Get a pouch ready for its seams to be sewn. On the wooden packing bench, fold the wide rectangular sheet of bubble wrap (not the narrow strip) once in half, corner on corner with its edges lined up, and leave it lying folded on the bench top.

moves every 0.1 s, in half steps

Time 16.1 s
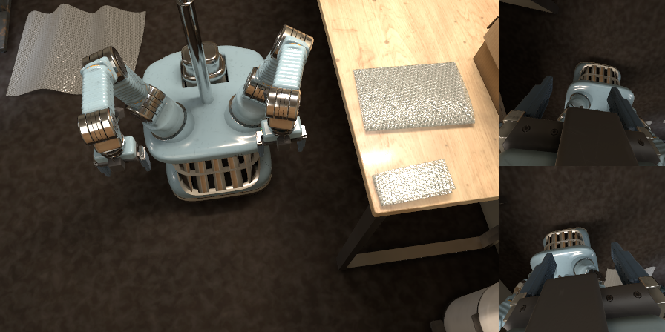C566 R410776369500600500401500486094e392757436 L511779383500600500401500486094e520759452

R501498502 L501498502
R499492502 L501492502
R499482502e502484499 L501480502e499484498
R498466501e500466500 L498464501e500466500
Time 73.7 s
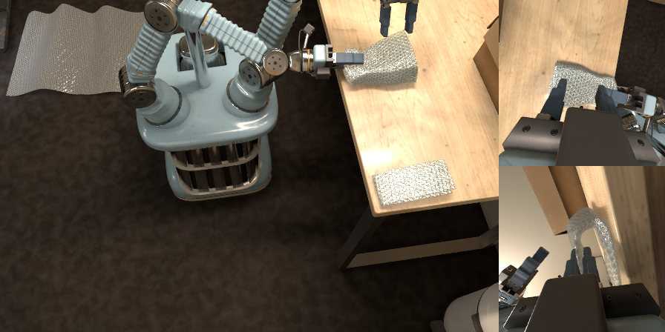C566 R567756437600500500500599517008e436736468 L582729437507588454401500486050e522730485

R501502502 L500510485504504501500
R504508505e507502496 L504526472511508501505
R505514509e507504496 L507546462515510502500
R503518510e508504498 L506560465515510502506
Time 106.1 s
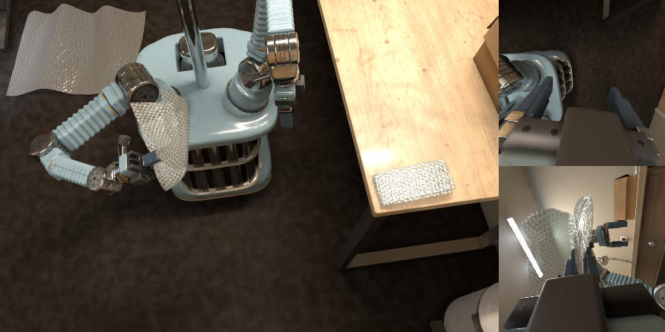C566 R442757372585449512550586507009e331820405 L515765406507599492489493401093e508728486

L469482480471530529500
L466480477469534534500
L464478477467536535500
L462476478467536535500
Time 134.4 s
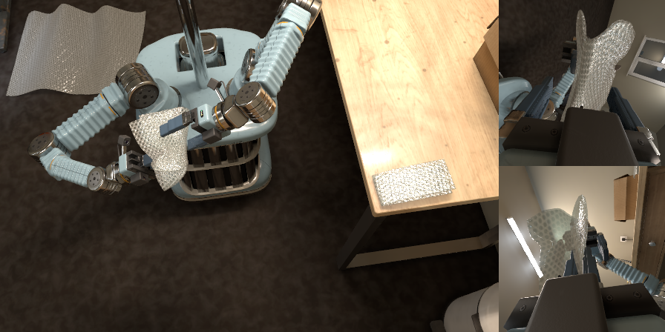C566 R442757372585449512550586507009e331820405 L446751379414550487451413493094e523731460

L538466537494488500500
L537466554491482498500
L523472568487478498500
L508482577484474496500
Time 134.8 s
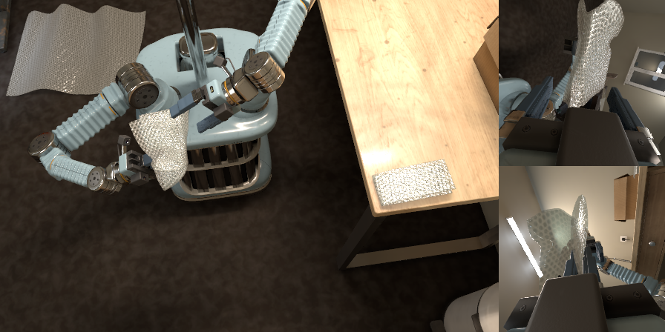C566 R442757372585449512550586507009e331820405 L452746389417549473451413493094e525731477

L495492581482472497500
L492494578483472499500e487524625
L492496563487478498500
L495496545491484498500
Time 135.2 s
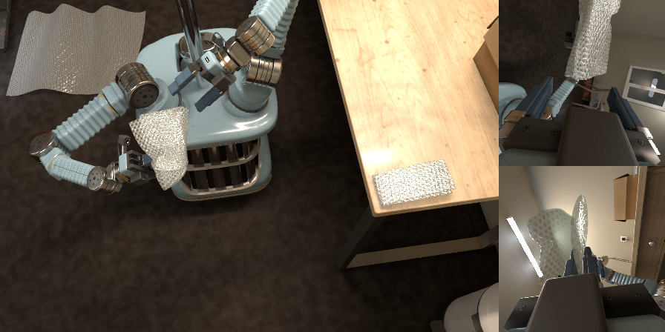C566 R442757372585449512550586507009e331820405 L450745403424547455450413493094e523735501

L497498526496492499500
hold
hold
hold
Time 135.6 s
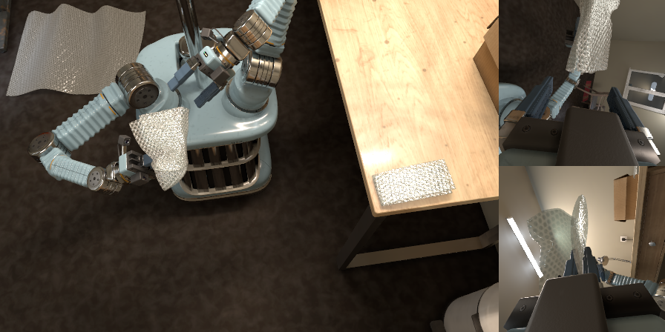C566 R442757372585449512550586507009e331820405 L450745405425546452451413493094e522736506

L518492503500500492500
L537490506500498485500
L559486509501498477500
L572484510502498470500
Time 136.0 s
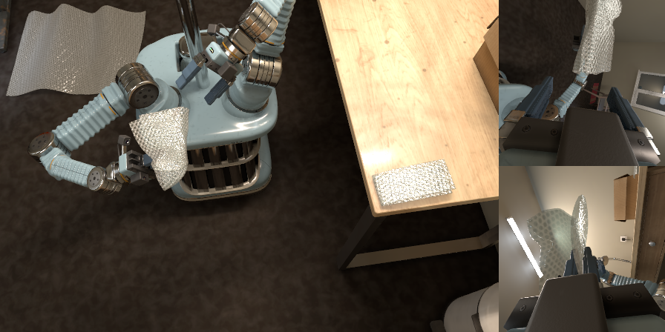C566 R442757372585449512550586507009e331820405 L458744406431554452441419493094e521737507

L581482511500498466500
R502496501498500501500 L583482511500498465500
R506494505492504500500 L585482512500498465500
R512492505484508501500 L586482510500496466500
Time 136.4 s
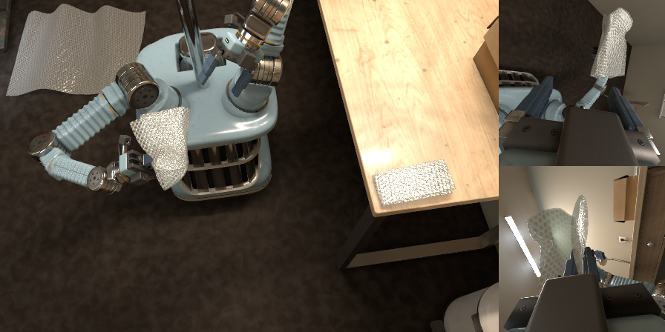C566 R443757372586450512550587504009e331820405 L474741408446569451425435492094e520736507

R519490509470516503500 L589484513500496466500
R528486510457522504500 L589484513502498466500
R534484515451524504500 L590484515502498464500
R540482515451524504500 L592486514502498464500
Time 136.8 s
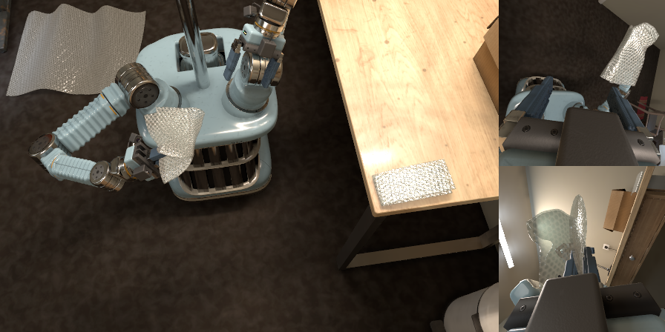C566 R448755374589456513546584473009e334817402 L491738410464579450412454490094e519735506

R544484516449524505500 L597486517500498465500
R546484515449524505500 L597486517500498466500
R548484515449522503500 L597486519500496466500
R551482516449520503500 L597488519500496466500
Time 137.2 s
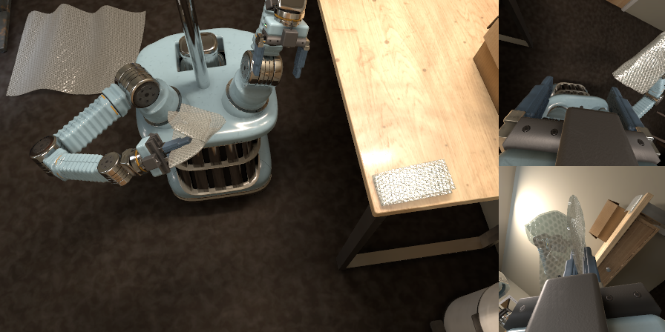C566 R458752377592462513538570439009e338812397 L510735413484585450404475488094e519735505

R553484517447520503500 L598490521499498469500
R553484517447520503500 L599492523500498471500
R555484517449518503500 L597498525499498475500
R558484518447518503500 L596504528498498478500
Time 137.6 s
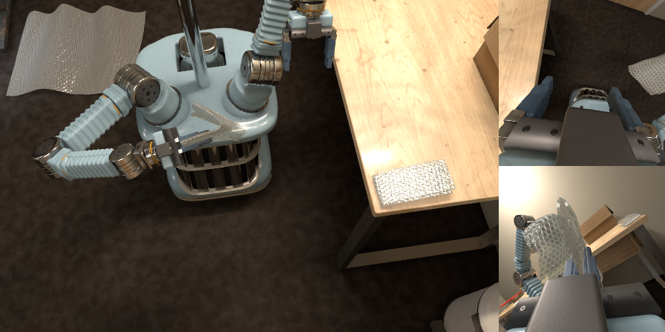C566 R467750379594468514528547417009e344805392 L527735417498586450401490487094e519736507

R561484517447518503500 L593510531497498482500
R561484517447516503500 L589516534496498487500
R561484517447514503500 L586522535495500491500
R562484519447512503500 L582524536494500495500
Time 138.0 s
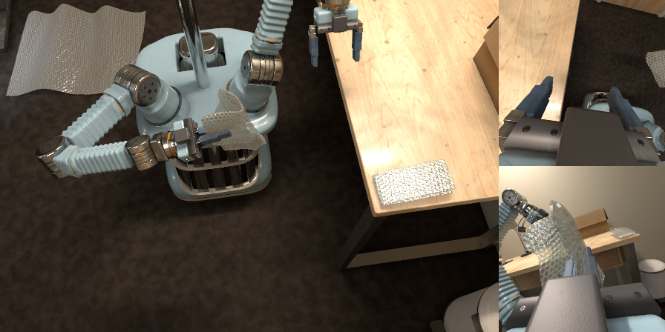C566 R481747383596477514517510402009e352796388 L547739424507584447401500487094e519739512

R563484517446514501500 L579526539493500498500
R566484518444512502500 L578528537493498498500
R564484518446512501500 L562522532
R566484520447510503500 L544514522498500499500
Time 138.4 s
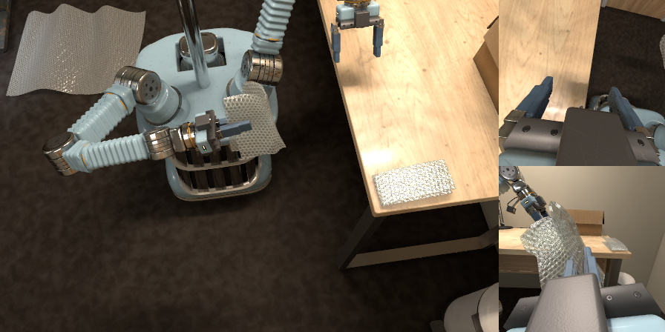C566 R494744386598483514509473404009e362786386 L561744430507582444401500486094e521742518

R566484518447510503500 L520506513
R568484519445508504500 L508500506
R568486519444508502500
R568488519444506502500
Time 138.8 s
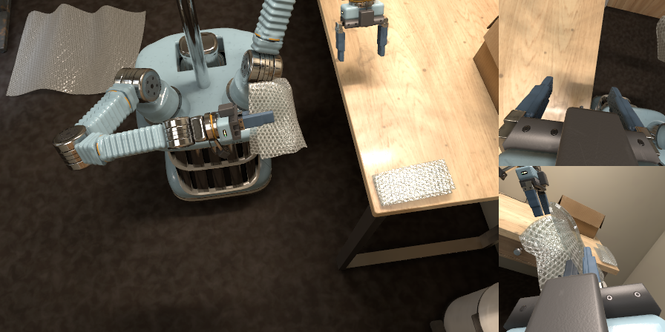C566 R508742389599490514506440420009e373775386 L563745431507582443401500487094e522743518

R570492519444504502500
R570496519444504502500
R572500518444504502500
R571500521445502504500
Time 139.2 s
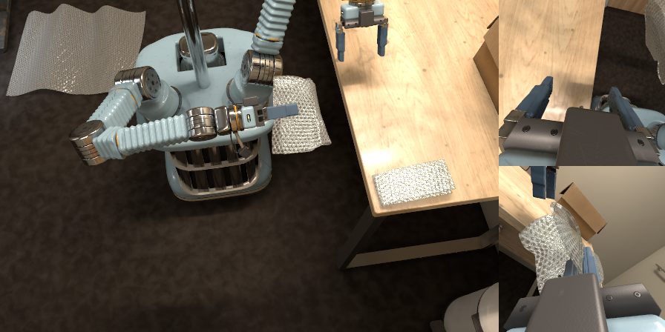C566 R520741392599496515505417445009e386769386 L563745431508582443401500487094e522743518

R573500520445502504500
R575502519444500502500
R577502519444500502500
R583502519447498503500
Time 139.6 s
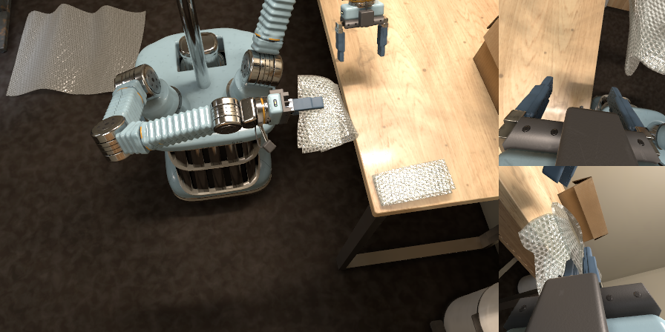C566 R538742396599505515507401484009e402766387 L563745431508582443401500487094e522743518

R592500522458498506500
R597502523471500509500
R582500522486500508500
R557500516496502507500
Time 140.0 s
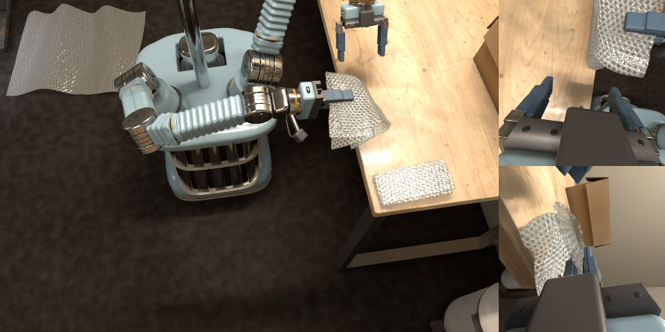C566 R555743401598513514513401502009e421765392 L563745431508582443401500487094e522743518

R527500507
R507498504501500502500
hold
hold
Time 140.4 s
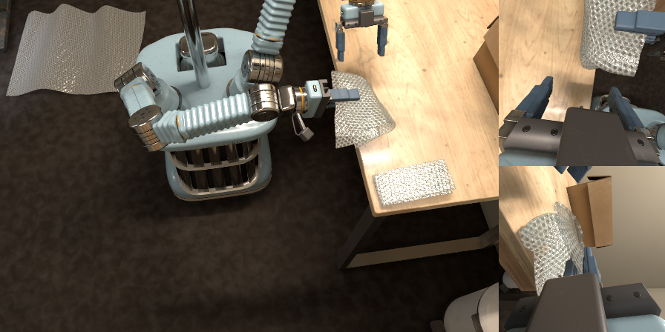C566 R557743401598514514514401502009e426764393 L563745431507582443401500487094e522743518

hold
hold
hold
R496496501 L494496502
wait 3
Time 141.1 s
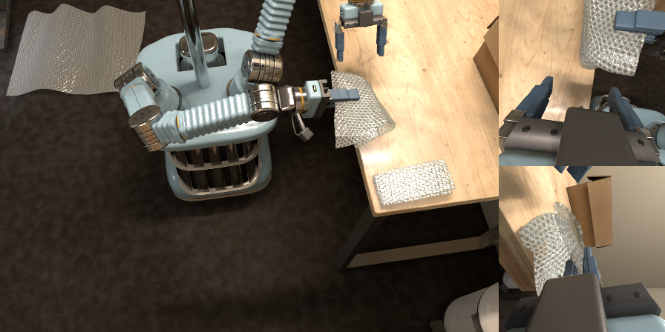C566 R557743401598514514514401502009e425764393 L562745431507582443401500487094e521743518

R505498503 L498502501498500501500
R514500504502500499500 L498506499496500499500
R527502507504502501500 L499512496
R533504507506502500500 L498516494494500500500
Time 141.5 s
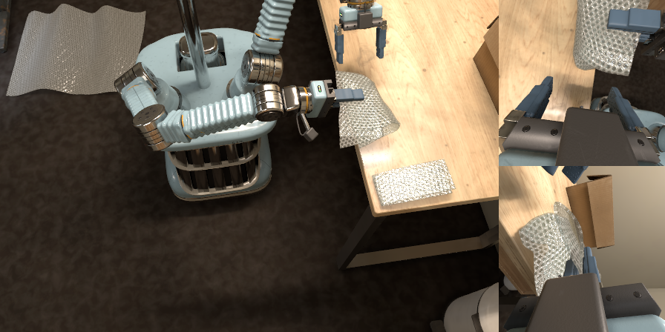C566 R560743401598514514514401500009e428765394 L562746431508581442401500487094e521744520

R531512505509502502500 L498518494494500500500
R525522505513502500500 L499518496493500498500
R518530505515502502500 L498518494493500498500
R514532504515502502500 L498518494493500498500
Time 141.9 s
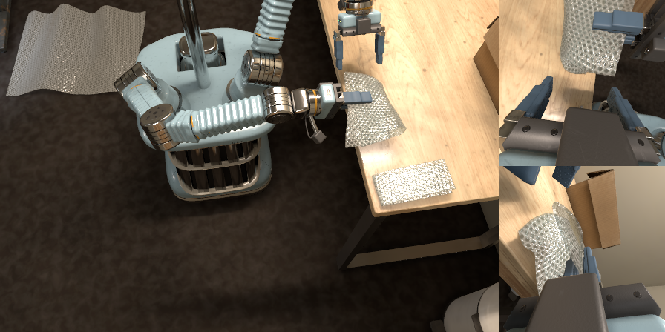C566 R566749402598514514515402491009e433767395 L562751429508578438401500487094e521746523

R509528502513502502500 L499512496496500499500
R504520501509502502500 L499508498496500499500
R501510502
R499502502502500501500
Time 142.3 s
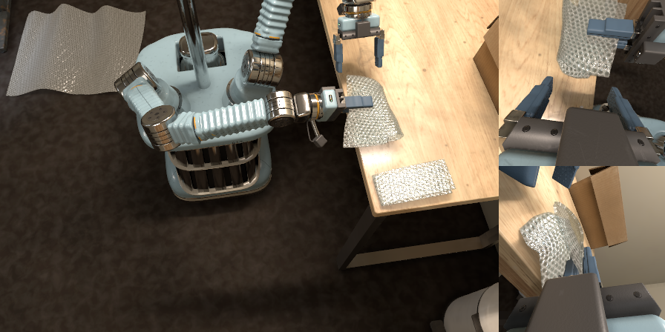C566 R567753402598514514516402486009e433767395 L563753428508576436401500487094e521747525

hold
hold
hold
L500504492498500501466
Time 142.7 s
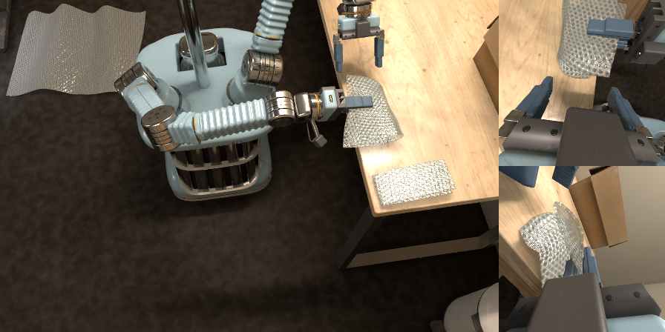C566 R567753402598515514517403485009e433767395 L563753428508576436401500487094e521747525

L503512482496500499460
L504520472496500499460
L504524465496500499460
L503524460498500499460
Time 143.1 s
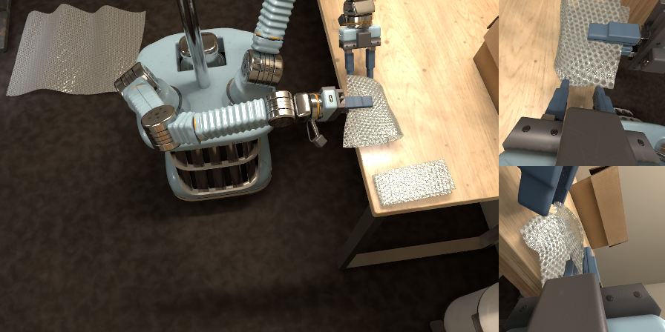C566 R567753402598515514517403485009e433767395 L564758422508575434401500487035e522747524

L503522460498500499460
L504516463500498500472
L503514468
L501514475500500500500
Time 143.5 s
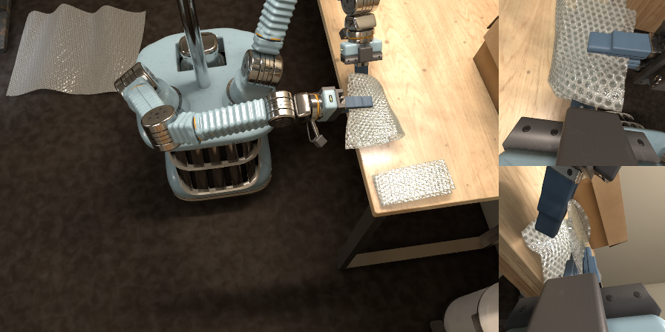C566 R567753402598515514517403485009e433767395 L565762415509575434401500486000e523745520

L499514484
L500510494
L499506498
L498502501
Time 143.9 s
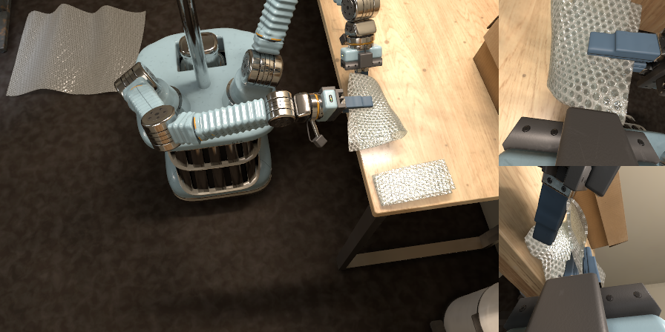C566 R567753402598515514517403485009e433767395 L565764413509575434401500487000e524744519

R499496502
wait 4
L496500501
R503498503 L494500502
R511498503 L493500504
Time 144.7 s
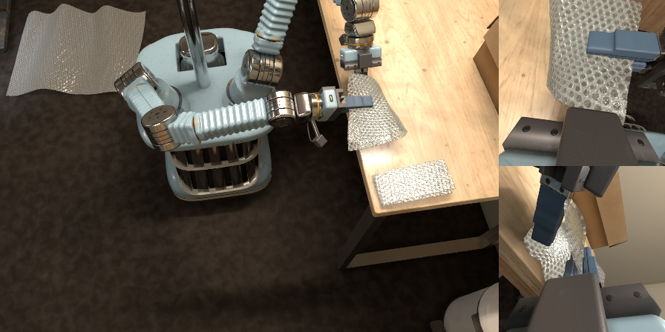C566 R568753402598515514517403485009e434767395 L565765413509575434401500487000e524745520

R522500504 L493500504
R527502507 L490500503
R527506507498500499500 L490498503500500500500
R526512505496500499500 L490498503
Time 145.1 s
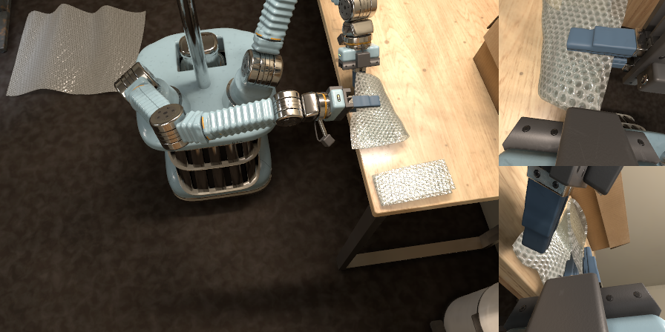C566 R572754403598515514517403485009e439769397 L564765414509574434401500486000e523745520

R522518504494500500500 L490500503
R518520505492500500500 L490500503
R514518504492500500500 L489500503
R509514502494498500500 L490500503
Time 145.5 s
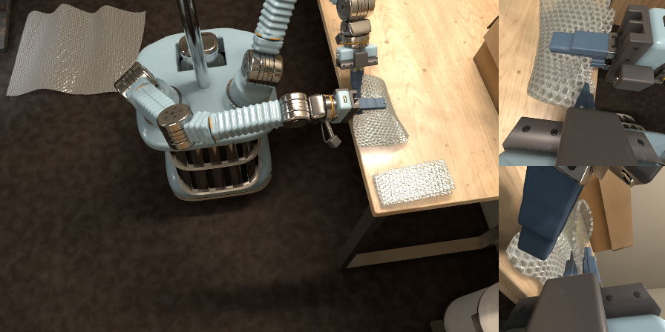C566 R577758404598515514517402490009e443772398 L562765414509574434401500486000e523745521

R502508501496498501500 L492498502
R500502500498500501500
hold
R499496502
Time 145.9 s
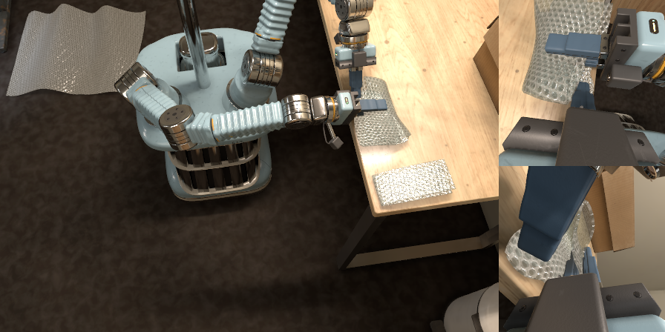C566 R578759404598516514517402492009e443773398 L562765414509574434401500486000e522745521

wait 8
R499498502498500501500
R499504502496500499500
R498508501493498498500
R498510501489498499500
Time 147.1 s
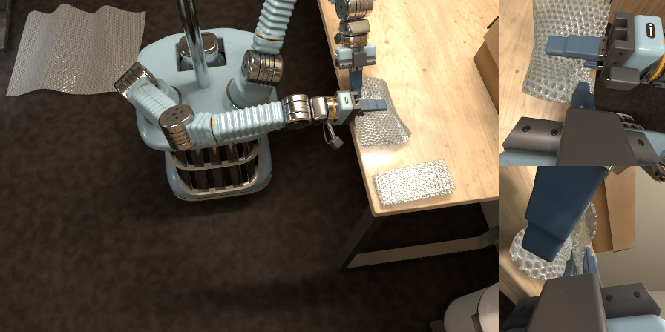C566 R578760404598516514517402494009e443773398 L562765414509574434401500486000e522745521

R498508501487498500500
R499508502489498499500
R498510501493500498500
R498510501496500499500
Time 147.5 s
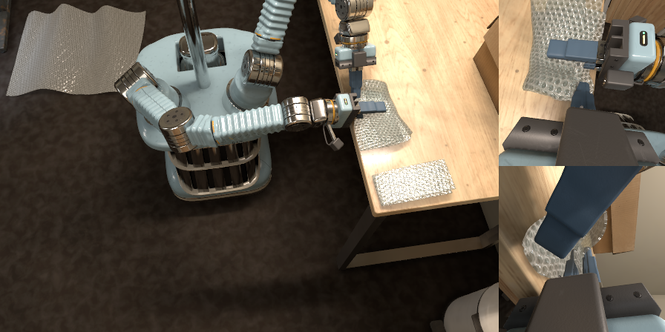C566 R578763404598516514516401501009e443774397 L562765414509574434401500486000e522745521

R499496502500500500500 L498496501
R498496501501500502500
hold
R499498502498500501500
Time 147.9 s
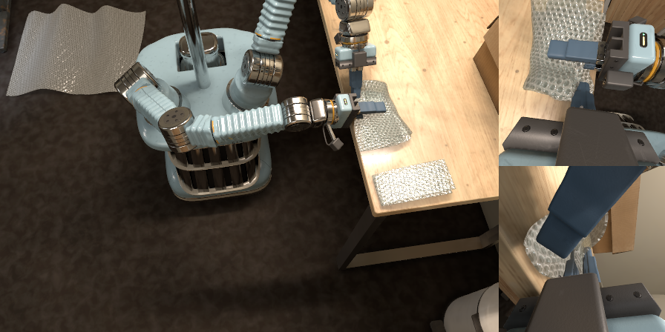C566 R578763404598516514516401501009e443774397 L562764414509574434401500486000e522745521

hold
L499498502
hold
R499498502498500501500 L497494505
L497486509
L496476522
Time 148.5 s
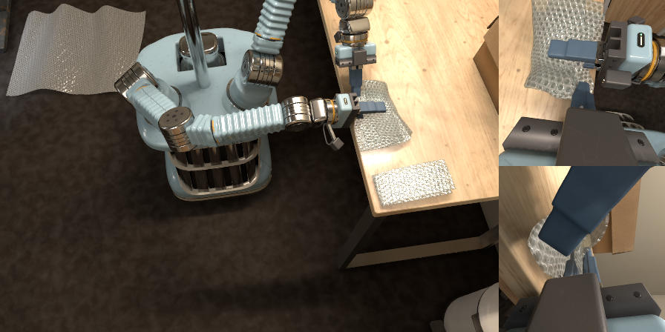C566 R578763404598516514516401502009e443774397 L561763415509574434401500486000e522745521

L496468537504500499500
L501462544508500500500
L507458544513500502500
L515456535518500503500
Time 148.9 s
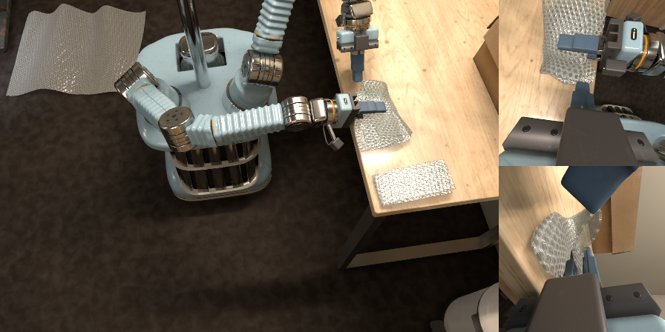C566 R578763404598516514516401502009e443774397 L562757422509578437401500486000e521745522

L521454529524500503500
L526456517526500503500
L529458508526500503500
L534464494526500503500
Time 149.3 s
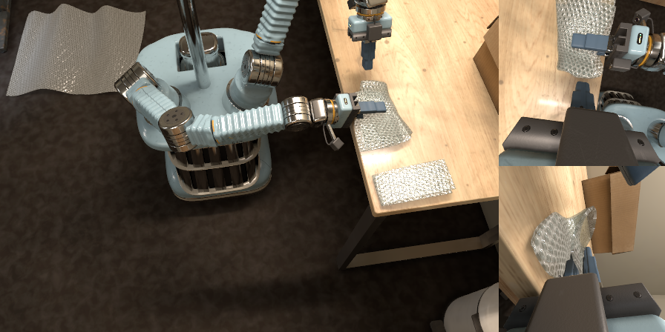C566 R578763404598516514516401502009e443774397 L568748426506588453401500487000e524739511

L536474481526500503500
L532482474522500504500
L524488476517500501500
L514492485
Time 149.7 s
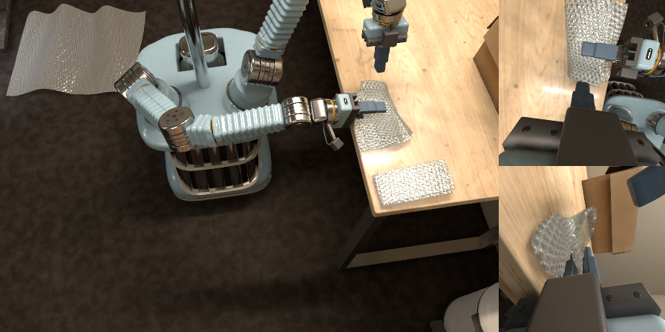C566 R578763404598516514516401502009e443773397 L573745422504593464401500487000e528734494

L507496494504500499500
L500496500
hold
hold
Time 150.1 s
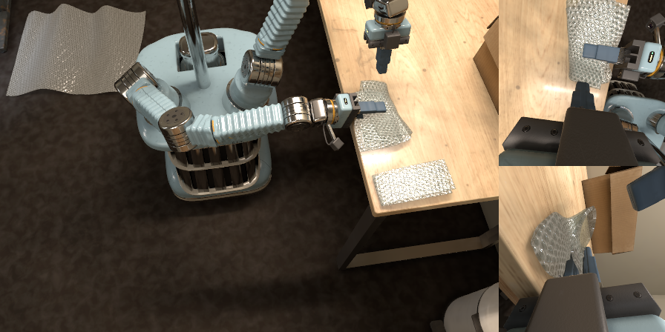C566 R578763404598516514516401502009e443773397 L574745421505594466401500487000e528734492

L493512490506500500500
L490528480511500501500
L488542474513500502500
L492544481511498501500
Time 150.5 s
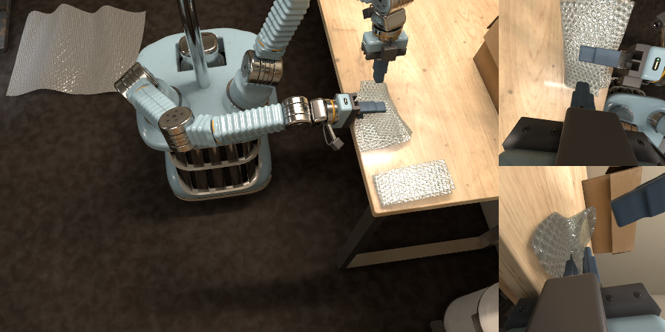C566 R578763404598516514516401502009e443773397 L573750418504596471401500487000e528733490

R496498501 L497546489511500501500
L501544496509500502500
L502538499509500502500
L502530501
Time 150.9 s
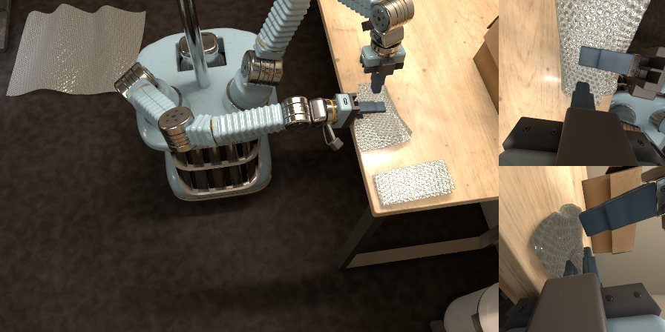C566 R578763404598516514516401502009e443773397 L573760416503598479401500486000e529733489

L504520501
L505512503500500500500
hold
L499500502
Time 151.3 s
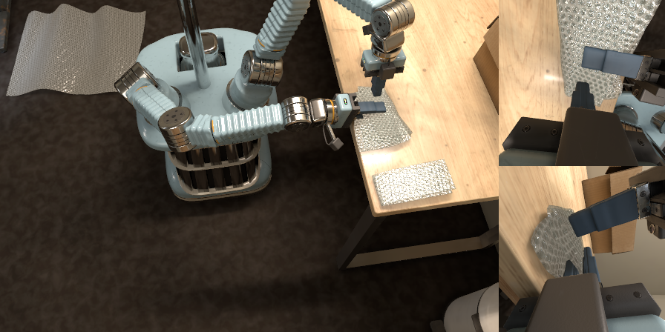C566 R578763404598516514516401502009e443773397 L574763416503598479401500486000e529733489

hold
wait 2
L498482501
L500466500498500499500
L501448496496500499500
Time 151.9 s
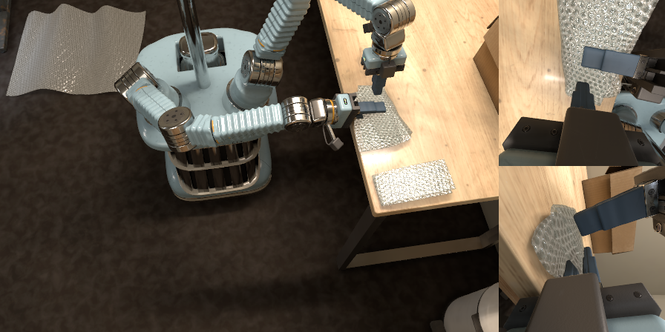C566 R578763404598516514516401502009e443773397 L575760416503598478401500486000e529733488

L503440491494500500500
L507440475494500500500
L510450464493500498500
L512462450493500498500
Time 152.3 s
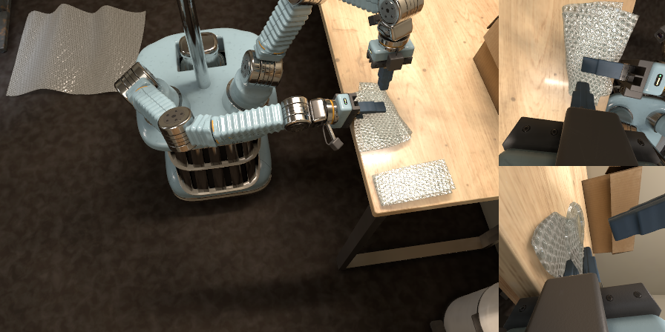C566 R578763404598516514516401502009e443773397 L576750411503597475401500486000e530733480

L512472444493500498500
L511488438
L506502438
L502518445502500499500
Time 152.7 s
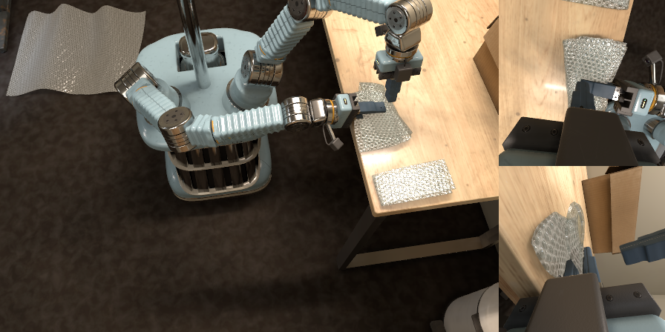C566 R578763404598516514516401502009e443773397 L579747400504596472401500487000e531733468

L500530452504500501500
L500540471504500501500
R499498502 L500546485506500500500
L501542498504500501500
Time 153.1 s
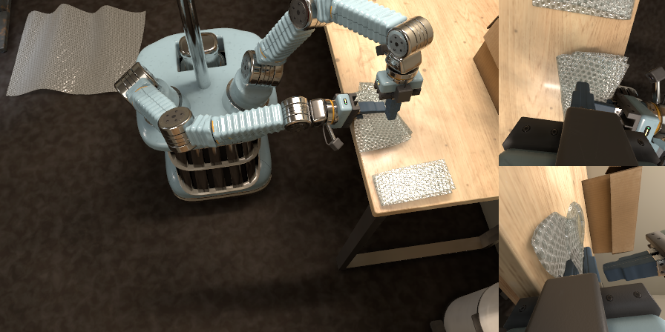C566 R578763404598516514516401502009e443773397 L579754393503597475401500487000e532734463

L502538501504500501500
L506530505
L505522503
hold
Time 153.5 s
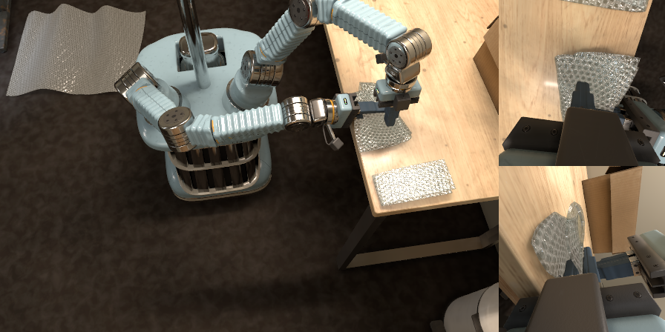C566 R578763404598516514516401502009e443773397 L580762393503597477401500487000e532734465

L499498502
L498478501
L498460499498500499500
L497442489493500498500
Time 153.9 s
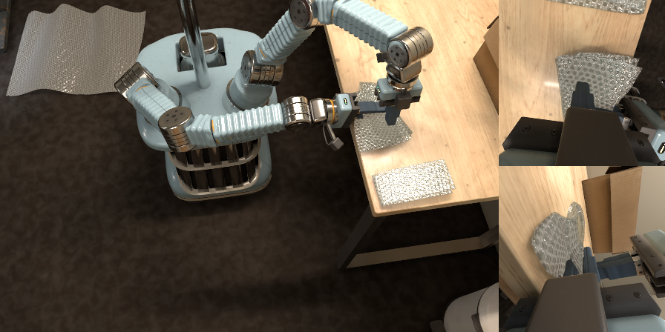C566 R578763404598516514516401502009e443773397 L580761393503597477401500487000e532734463

L496436480491500498500
L495452464491500498500
L498478452494500500500
L498512459
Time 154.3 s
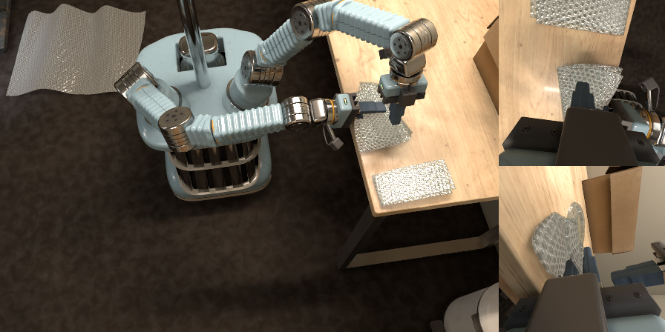C566 R578763404598516514516401502009e443773397 L580751388504596472401500487000e533736455

L499538477502500499500
L500546494504500499500
L504542501504500501500
L505532503
